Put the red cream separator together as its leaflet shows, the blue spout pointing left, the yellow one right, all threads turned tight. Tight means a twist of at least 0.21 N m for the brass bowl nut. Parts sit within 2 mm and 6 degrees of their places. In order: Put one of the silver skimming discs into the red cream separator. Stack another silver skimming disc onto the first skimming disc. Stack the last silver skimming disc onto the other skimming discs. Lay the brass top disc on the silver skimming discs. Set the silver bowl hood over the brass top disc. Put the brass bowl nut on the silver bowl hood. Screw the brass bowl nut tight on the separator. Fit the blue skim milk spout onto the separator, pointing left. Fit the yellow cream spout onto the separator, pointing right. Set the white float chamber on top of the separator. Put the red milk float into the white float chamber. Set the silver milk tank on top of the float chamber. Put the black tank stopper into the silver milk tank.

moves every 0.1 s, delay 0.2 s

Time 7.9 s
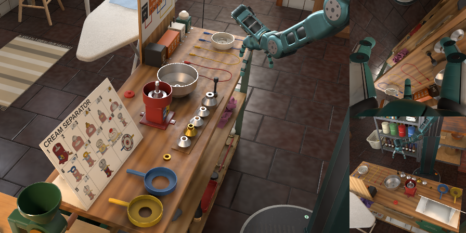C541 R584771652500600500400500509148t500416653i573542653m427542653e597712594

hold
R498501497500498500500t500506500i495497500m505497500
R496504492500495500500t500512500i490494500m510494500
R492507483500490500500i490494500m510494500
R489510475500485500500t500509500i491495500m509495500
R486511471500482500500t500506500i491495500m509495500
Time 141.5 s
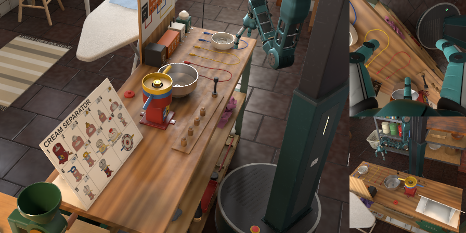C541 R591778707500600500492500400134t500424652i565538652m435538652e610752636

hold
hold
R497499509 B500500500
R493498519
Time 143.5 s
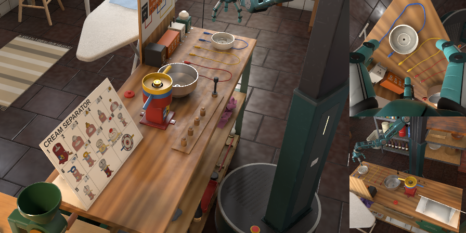C541 R569779774501600499494499400134t500424652i565538652m435538652e589719694

R499502501
hold
hold
hold
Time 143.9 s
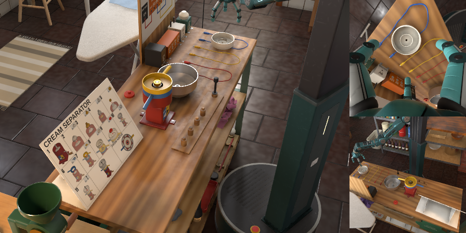C541 R568780776501600500494500400134t500424652i565538652m435538652e589716696

hold
R500502500
R500507500e500508499
R500514500e500517499
R500522500e500523499
R499527501e500523500
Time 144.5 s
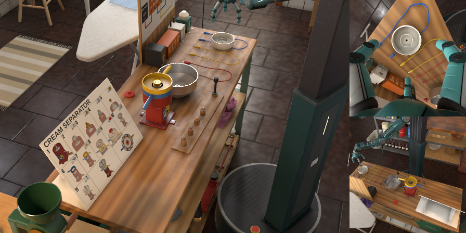C541 R568781776500600500494500400134t500424652i565538652m435538652e589717696

R500529500e500523500
R500526500e500523500
R500524500e500523499
R500522500e500524499
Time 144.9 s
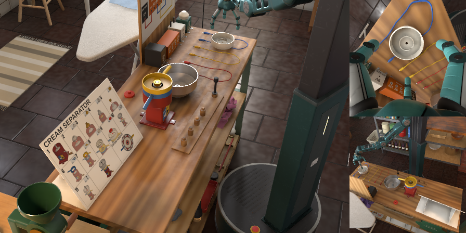C541 R568792776500600500494500400134t500424652i565538652m435538652e589726696

R500522500e500524499
R500522500e500524499
R500519500e501524499
R500512500e501519499
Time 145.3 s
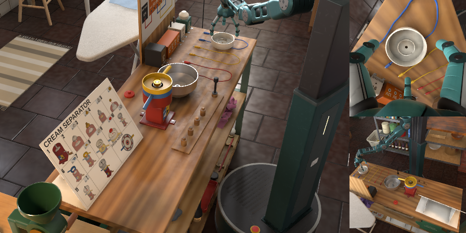C541 R568801776500600500494500400134t500424652i565538652m435538652e589736696

Re500508499
hold
hold
hold
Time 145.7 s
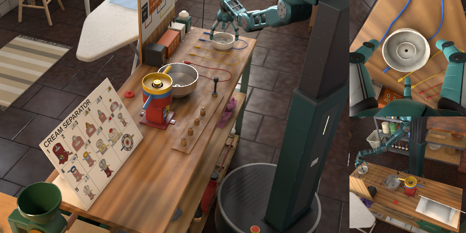C541 R568807776500600500494500400134t500424652i565538652m435538652e589744696

hold
R499508502
R499514503
R499516502
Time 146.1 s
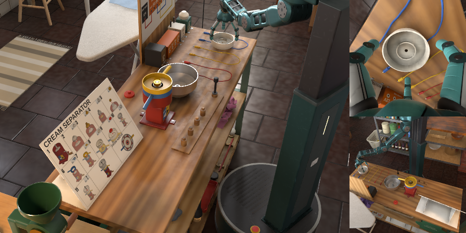C541 R568807776500600500494500400134t500424652i565538652m435538652e589743696

R500514501
R500510500
R500505500
hold
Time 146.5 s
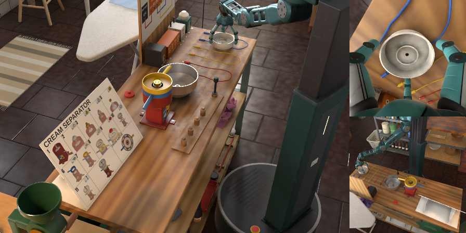C541 R568813777501600500494500400134t500424652i565538652m435538652e588740699

hold
Rt500505500i497498500m503498500
R500501500t500507500i492496500m508496500
Ri495497500m505497500
Ri495497500m505497500
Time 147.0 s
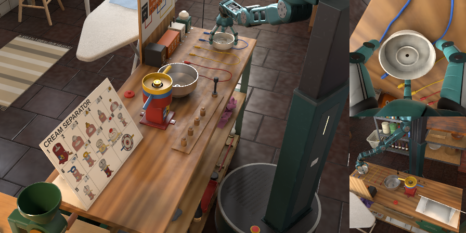C541 R568814777500600500494500400131t500427652i564537652m436537652e588739699

Rt500497500i499499500m501499500
Rt500504501i490494501m510494501
Rt500512502i482489501m519489501
Rt500518502i476486500m525486500
hold
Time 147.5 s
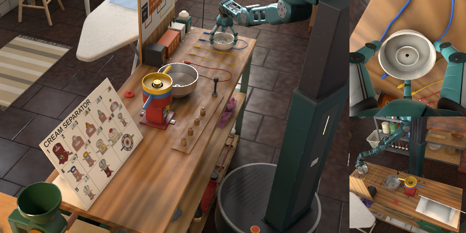C541 R568814777501600500494500400121t500429652i558534652m441534652e588739699

hold
R500492500
R500484500t500515501m523487500
R499480500t500514501i479488500m522488500
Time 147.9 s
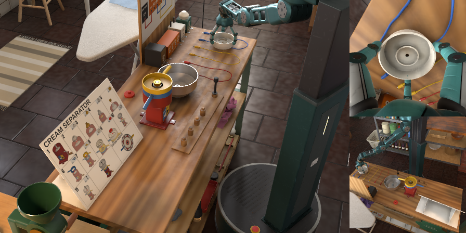C541 R568814777501600500494500400118t500431653i557533653m442533653e588739699

R500482499t500513501i480489500m520488500
R500488499m520489501
Rt500512501i481490501m519489501
hold
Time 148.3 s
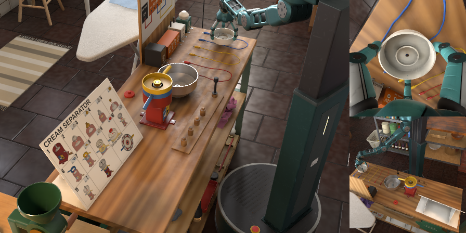C541 R568807776501600500494500400118t500431653i557533653m442533653e588742697

Ri482490501
Ri481490500
Ri480489500m520489500
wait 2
R500490500500499500500
R499479498501498500500
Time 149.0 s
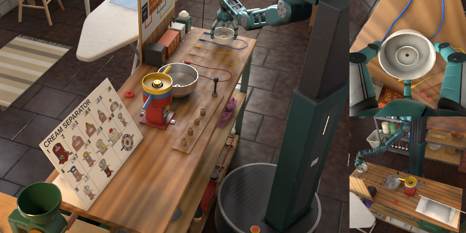C541 R568806776501600500494500400118t500431653i557533653m442533653e588742697

R494467490501495500500
R489462478500493500500
R483462467500491501500
R480469460500490500500
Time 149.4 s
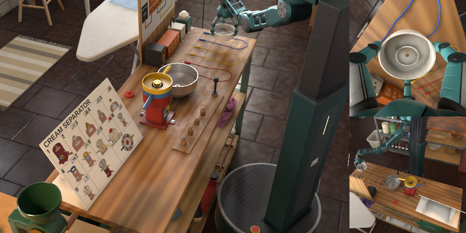C541 R567799775500600501497501400118t500431653i557533653m442533653e589745695

R477475456500490500500
R475478454500490500500
R475481453500490500500
R475483452500490500500
